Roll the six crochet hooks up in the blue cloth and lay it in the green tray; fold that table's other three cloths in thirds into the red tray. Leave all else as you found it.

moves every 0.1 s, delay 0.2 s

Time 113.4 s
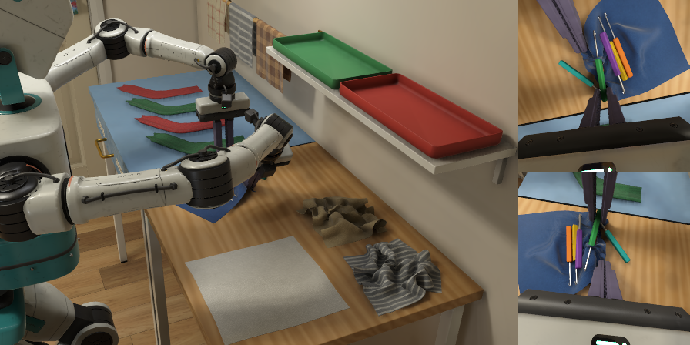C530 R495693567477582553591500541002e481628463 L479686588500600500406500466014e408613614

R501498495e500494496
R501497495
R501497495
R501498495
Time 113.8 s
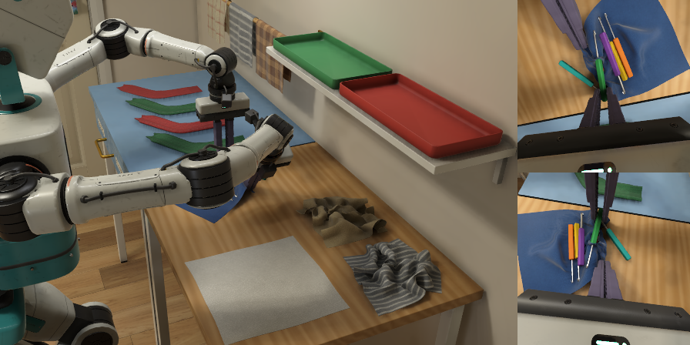C530 R495692564477582553591500541002e481626461 L479686588500600500406500466014e408613614

R501498495
R501498494
R502498494
R502498494
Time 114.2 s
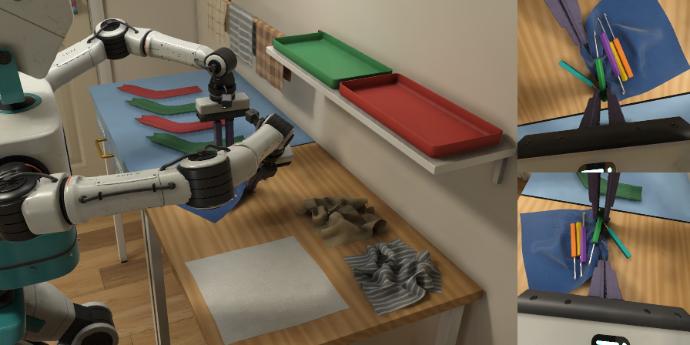C530 R495691562477582553591500541002e481625459 L479686587500600500406500466014e408613614

R502498494
R503499493
R504499493
R504500492
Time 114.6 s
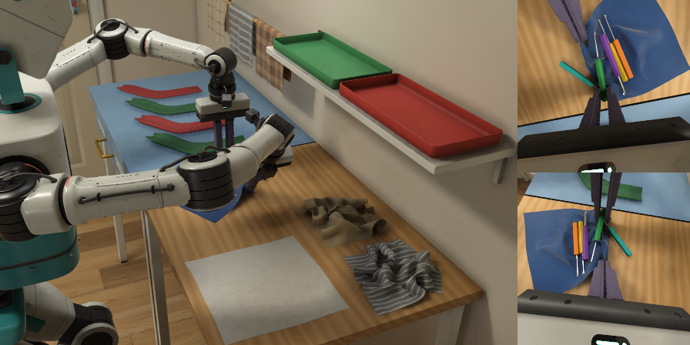C530 R495690561476581553591500541002e481625457 L479686587501600500406501466014e408613614

R504501491
R505501491
R506501491
R506501490
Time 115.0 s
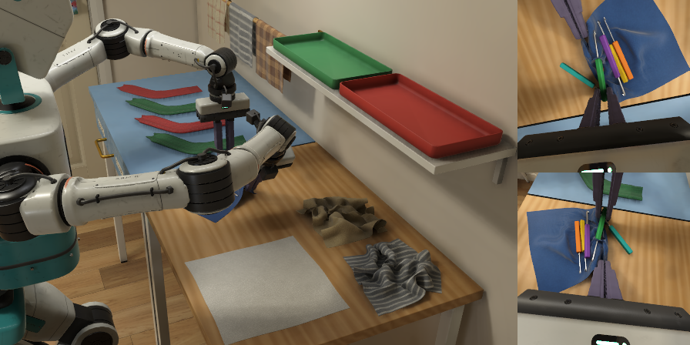C530 R496689559476581554591500541002e481625454 L479686586501600499406501466014e408613614

R507501489
R507502488498501499500
R507502488
R500500501500500500500 L500500500500500500500
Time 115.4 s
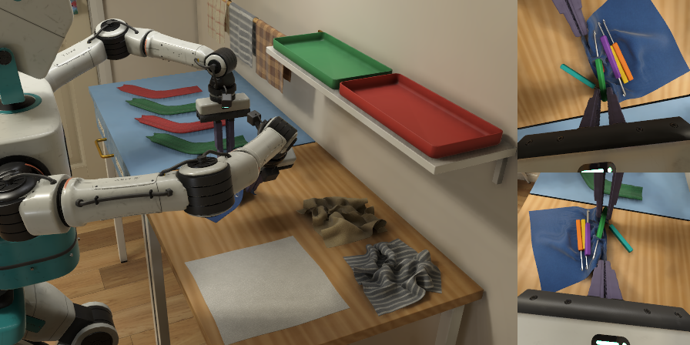C530 R496689557475580554591500541002e482625452 L479686586501600498406501467014e408613614

hold
hold
hold
hold
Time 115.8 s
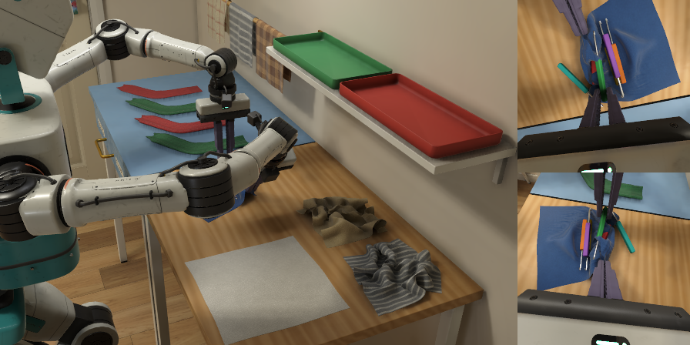C530 R496689557475581554591500541002e482625453 L479686586501600498406501466014e409614614

hold
hold
hold
hold
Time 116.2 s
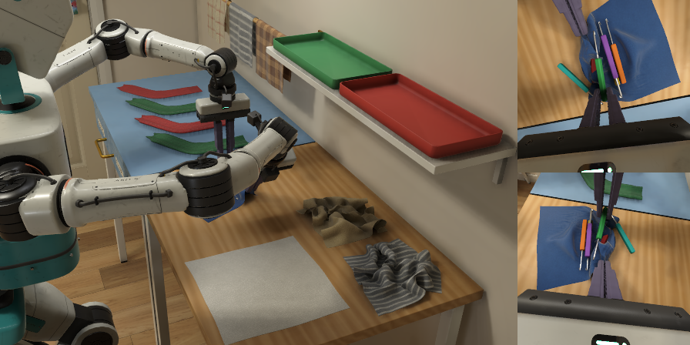C530 R496689557475580554591500541002e482625453 L479686586501600498406501466014e409614614

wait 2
L499498505500498500500
L498495510501496501500
L497494514501495501500
L497493516501495501500
L498493516500495500500
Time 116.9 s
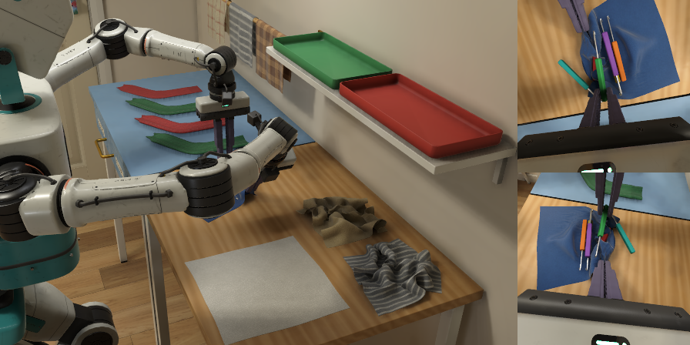C530 R496689557475580554591500541002e482625453 L479685588501600499407500463014e407613615

L499495513500495500500
L501498509501490501500
L503500504501484501500
L504501503500482500500
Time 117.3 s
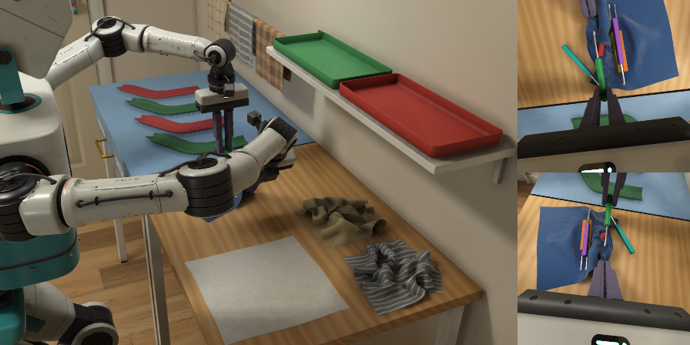C530 R496689557475580554591500541002e482625453 L478683595500600500411500455014e406612616

L505501503500482499500
L505501504500483499500
L505502503500483500500
L505502503500482500500
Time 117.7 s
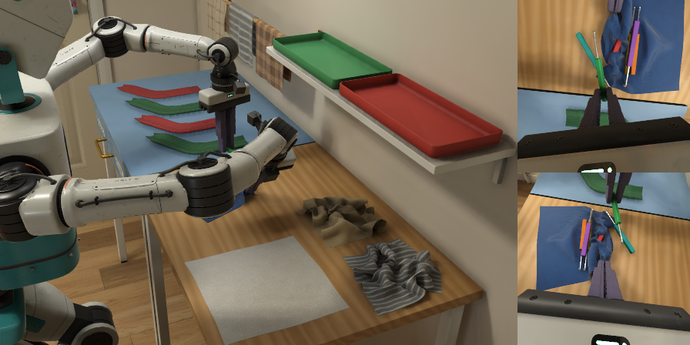C530 R496689557475580554591500541002e482625453 L480683596500600500427500432014e407612615

L505501503500482500500
L506501503500482500500
L506502503500482500500
L506502503500482500500e504498495
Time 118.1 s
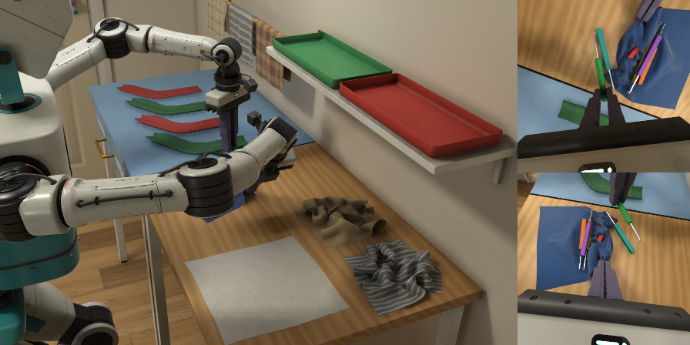C530 R496689557475580554591500541002e482625453 L482683598500600500448500415014e409613613

L506501504500482500500e503498495
L506501504500483499500e504499496
L506503503500483499500
L506502503500482500500
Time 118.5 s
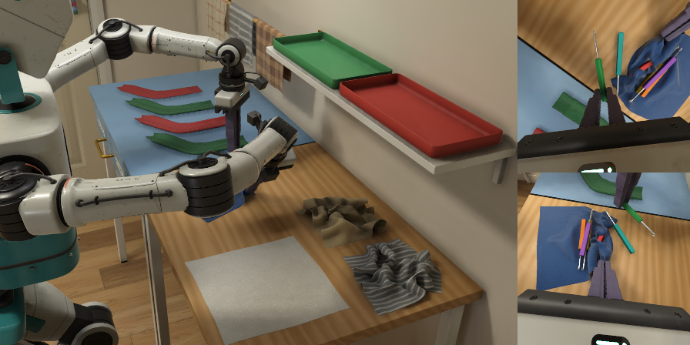C530 R496689557475580554591500541002e482625453 L485684599500600500474500404014e411613611

L505502503500482500500
L505502503500482500500
L506502503500482500500
L506503503501482500500
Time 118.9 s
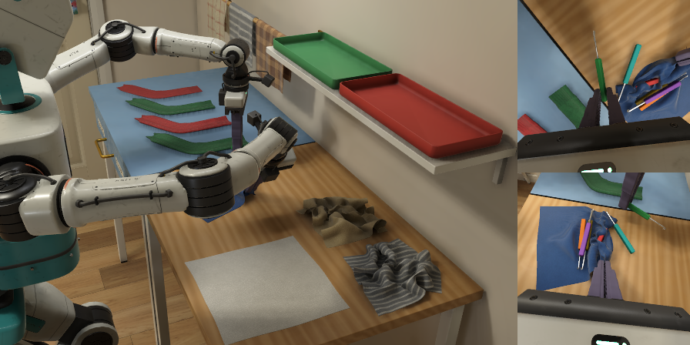C530 R496689557475580554591500541002e482625453 L487685601500600500501500400014e413613609

L505503503501483500500
L505503502500483500500
L505503502500483500500
L505506502500490500500
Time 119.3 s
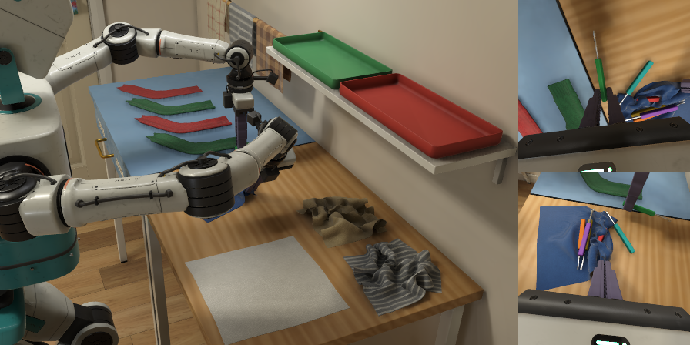C530 R496689557475580554591500541002e482625453 L490686602500600500528500404014e415615607

L504509502
L504510502500500499500
L503509502
L502506501
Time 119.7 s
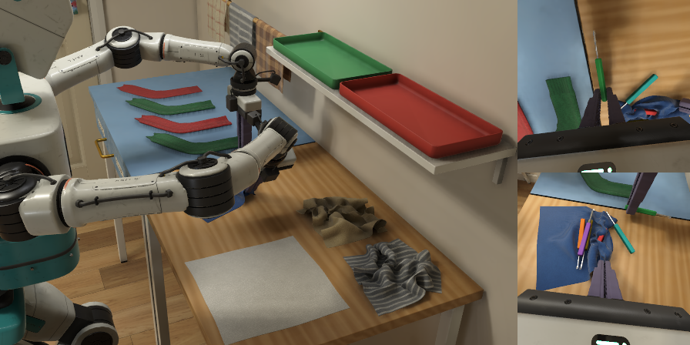C530 R496689557475580554591500541002e482625453 L492690603500600500540500408014e417617605

L501502500500500500500
hold
hold
hold
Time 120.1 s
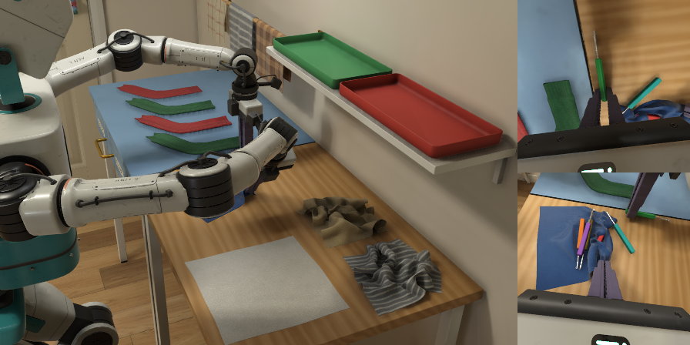C530 R496689557475580554591500541002e482625453 L492692603500600500540500408014e417618605

L500500500
L500502500
L500504500
L500505500
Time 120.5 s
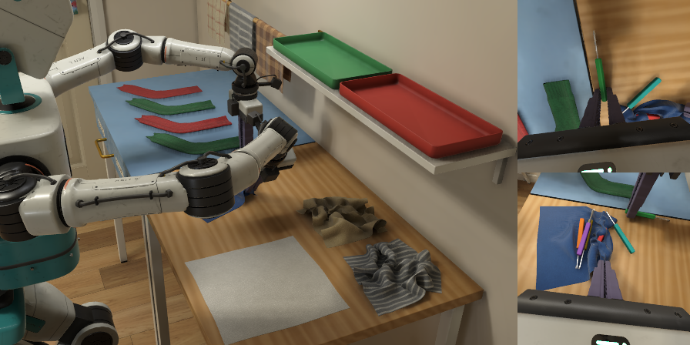C530 R496689557475580554591500541002e482625453 L492692603500600500540500408014e417618605

L500504500
L500505500
hold
L500500500
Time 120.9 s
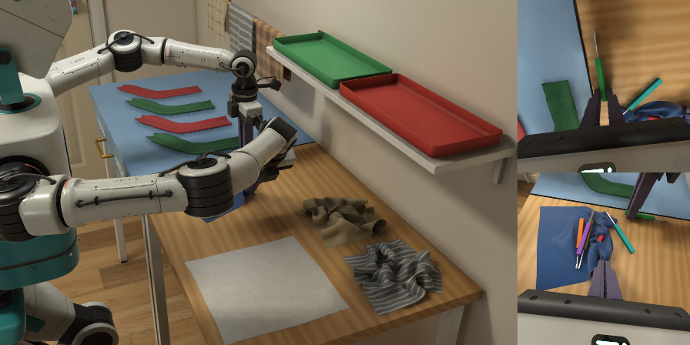C530 R496689557475580554591500541002e482625453 L492693603501600500540500409014e417618606

hold
hold
L500500500500500500504
hold
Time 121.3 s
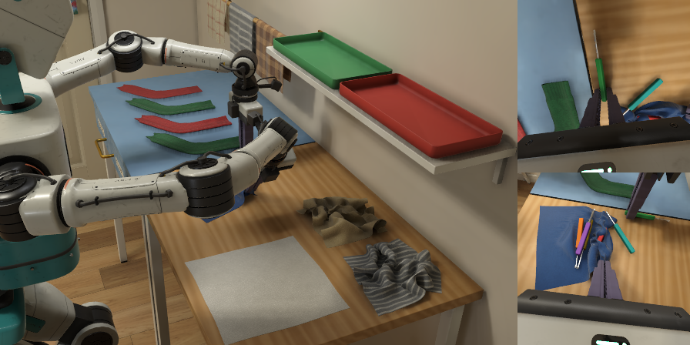C530 R496689557475580554591500541002e482625453 L492693603500600500540500408014e417619605

hold
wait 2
L499500500500500500510
hold
hold
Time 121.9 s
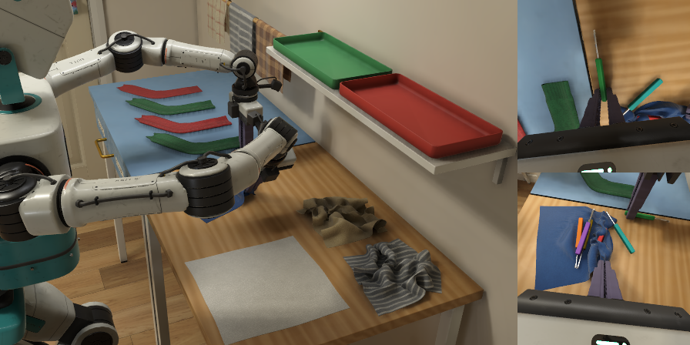C530 R496689557475580554591500541002e482625453 L492693603500600500540500408014e417619605

hold
hold
hold
hold
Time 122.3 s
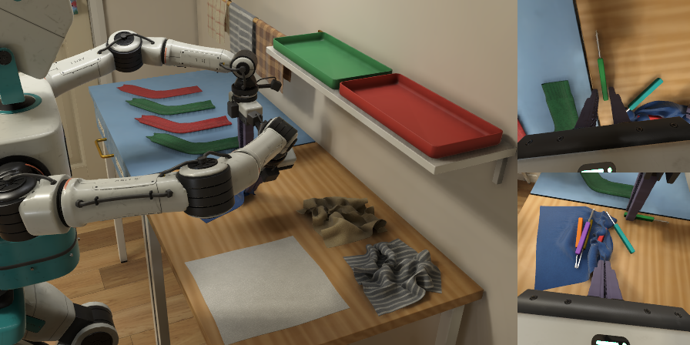C530 R496689557475580554591500541002e482625453 L492693603501600500540500408024e417619606

hold
L499500499
L498499499
L498497499
L498491499
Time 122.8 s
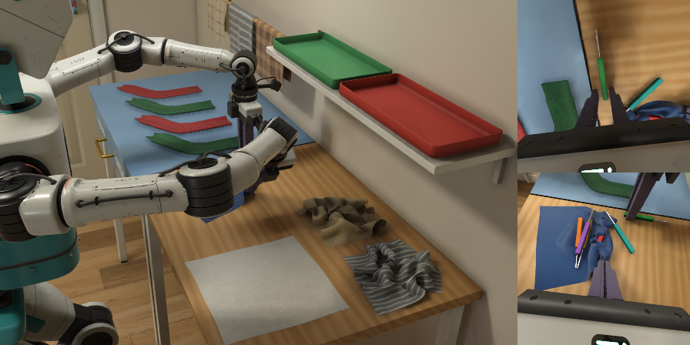C530 R496689557475580554591500541002e482625453 L492693603500600500540500408024e417618606

L498485498
L498483497
L498486496500502501500
L500492495500508501500
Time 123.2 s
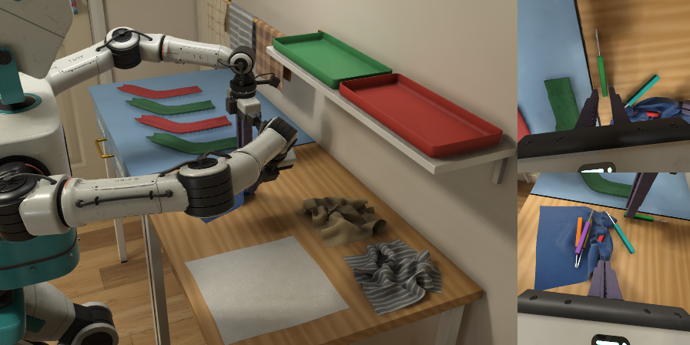C530 R496689557475580554591500541002e482625453 L491688602501600500540500408024e416615606

L502498493500514500500
L502501491500517500500
L503501489500517500497
L504500488500516500500
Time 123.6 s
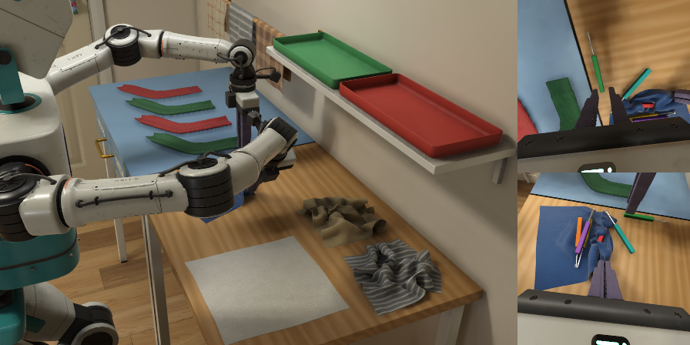C530 R496689557475580554591500541002e482625453 L491685600500600500526500403024e416615605

L505500488500516500500
L505500487500517500500
L505501487500517500500
L505501486500516500500
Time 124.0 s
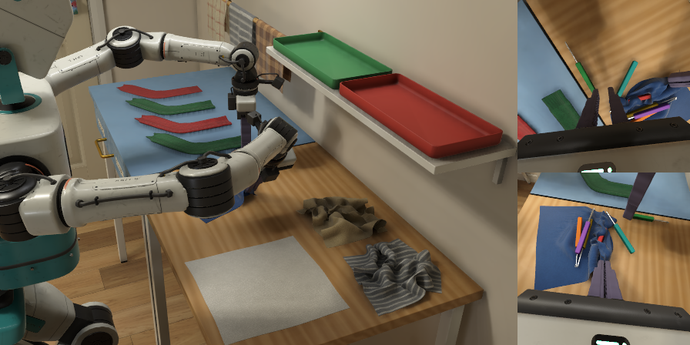C530 R496689557475580554591500541002e482625453 L493686594500600500500500400021e419616602

L505500486500516500500
L505500487500517500500
L504501488500516500500
L504501489500516500500
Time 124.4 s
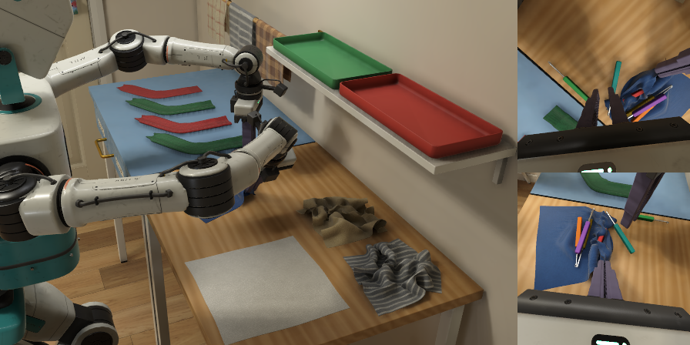C530 R496689557475580554591500541002e482625453 L495686588500600500475500403021e421617598

L504500490500517500500
L503500492500516500500
L502501495500514500500
L501504498500508500500
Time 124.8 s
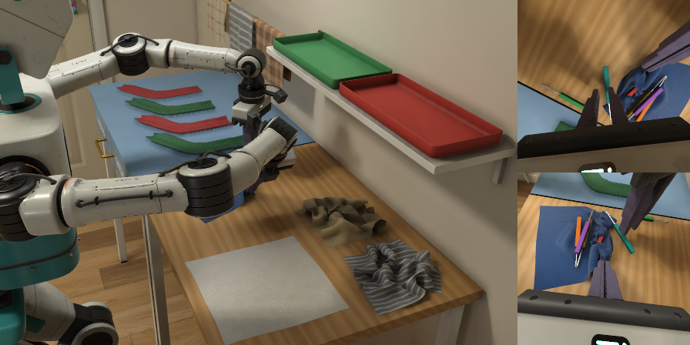C530 R496689557475580554591500541002e482625453 L497686584500600500451500413021e423618595

L500506499
L500507500
L500506500
hold
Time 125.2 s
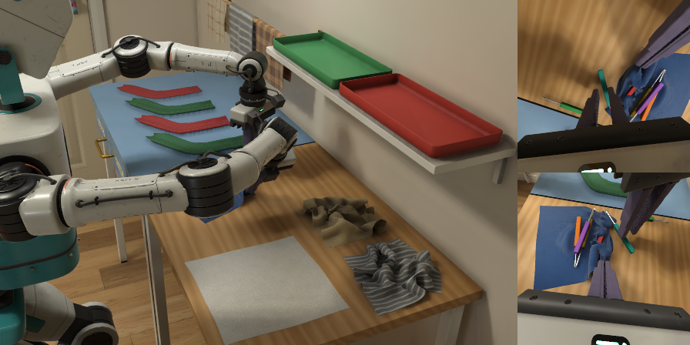C530 R496689557475580554591500541002e482625453 L498688583500600500442500418021e424619595

hold
hold
hold
hold
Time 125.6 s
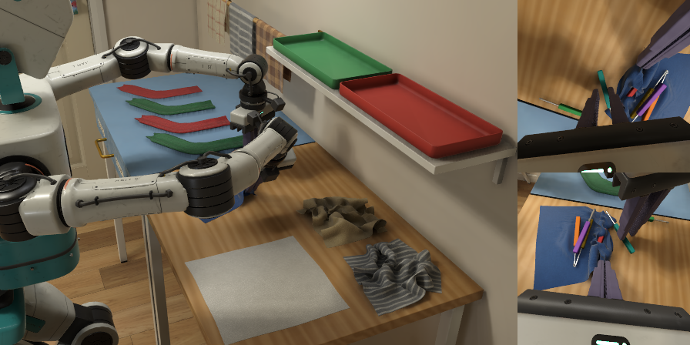C530 R496689557475580554591500541002e482625453 L498689583500600500442500418021e424619595

hold
hold
hold
hold
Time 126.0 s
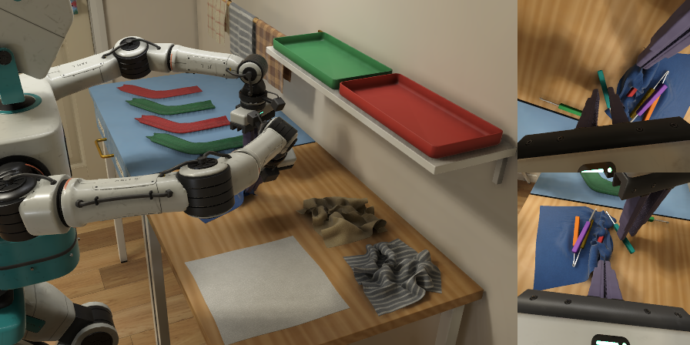C530 R496689557475580554591500541002e482625453 L498689583500600500443500418021e424619595

hold
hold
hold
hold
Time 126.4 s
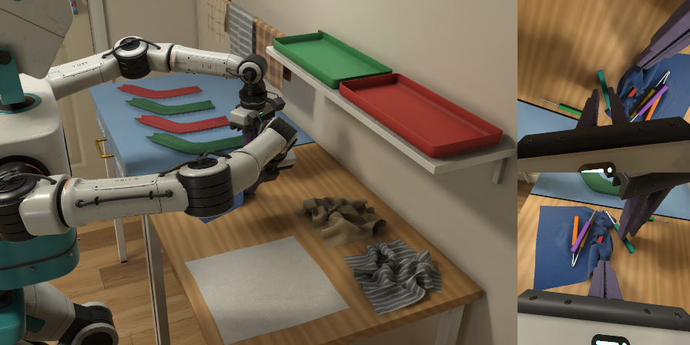C530 R496689557475580554591500541002e482625453 L498689583500600500443500418021e424619595

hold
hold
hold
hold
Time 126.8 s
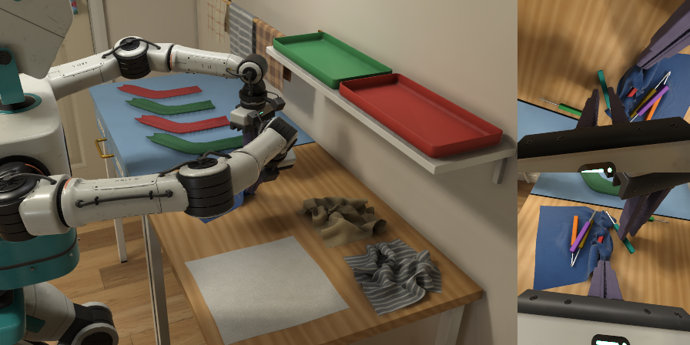C530 R496689557475580554591500541002e482625453 L498689583500600500443500418021e424619595

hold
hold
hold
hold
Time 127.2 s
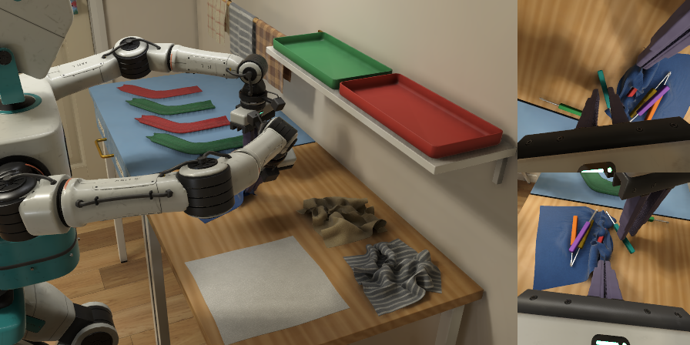C530 R496689557475580554591500541002e482625453 L498689583500600500443500418021e424619595

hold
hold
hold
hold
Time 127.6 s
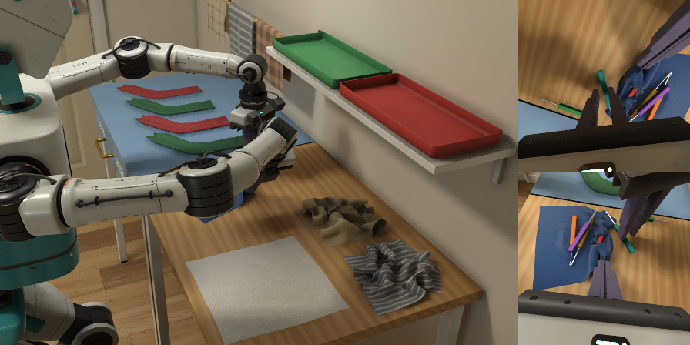C530 R496689557475580554591500541002e482625453 L498689583500600500443500418021e424619595

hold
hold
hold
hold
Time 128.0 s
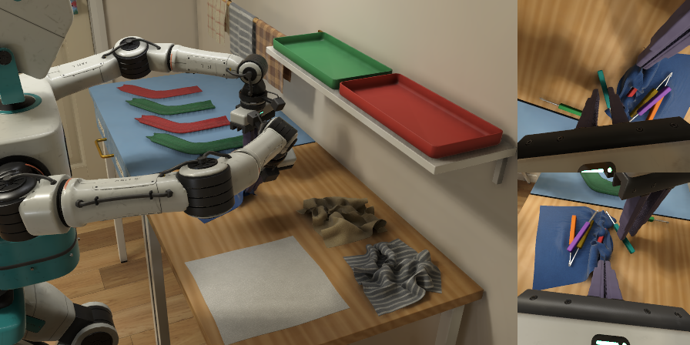C530 R496689557475580554591500541002e482625453 L498689583500600500443500418021e424619595

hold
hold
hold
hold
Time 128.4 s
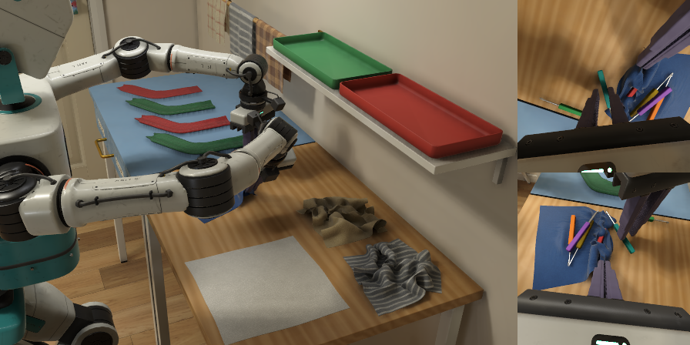C530 R496689557475580554591500541002e482625453 L498689583500600500443500418021e424619595

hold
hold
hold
L501501500497499495500
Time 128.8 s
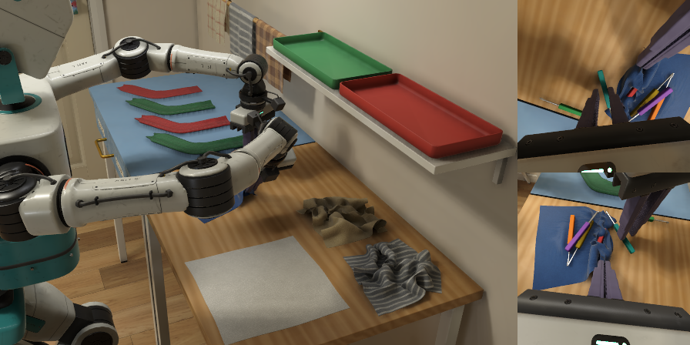C530 R496689557475580554591500541002e482625453 L498689583500600500443500418021e424619595

L501501500493498490500
L500500500491498488500
L501501498492498488500
L501502498492497488500e478500528
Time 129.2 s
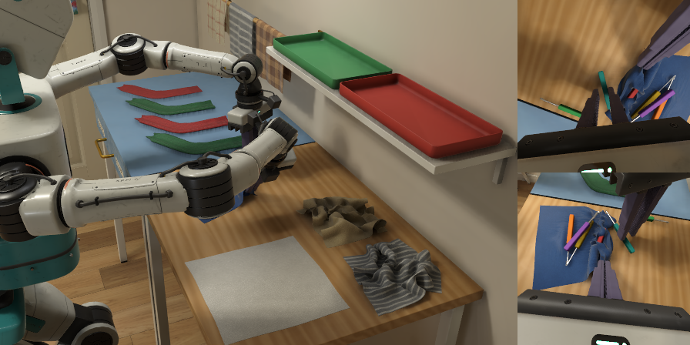C530 R496689557475580554591500541002e482625453 L498689583510599494444500417021e417618606

L501501498491497488500
L500501499491498488500
L500502499492498489500
L501504499495499494500
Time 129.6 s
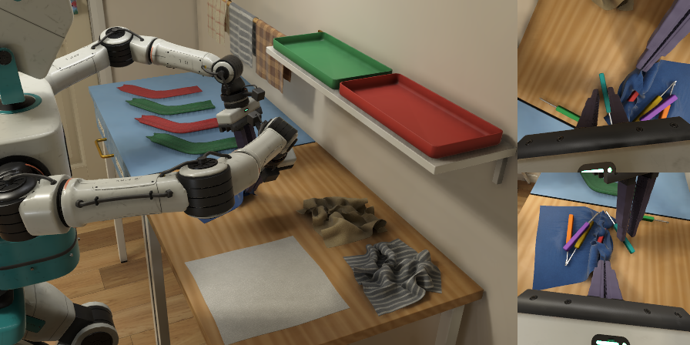C530 R496689557475580554591500541002e482625453 L498690582529594483448501415021e406619618

L502505499
L502505499500500500500
L501505499
L500504499
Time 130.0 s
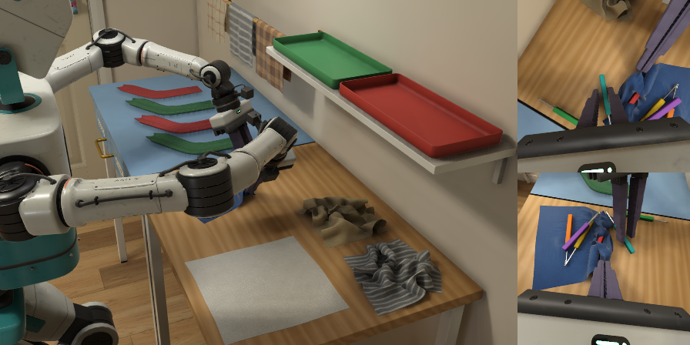C530 R496689557475580554591500541002e482625453 L499691581536591478449500414021e404622620

hold
hold
L500500500500500500494
hold
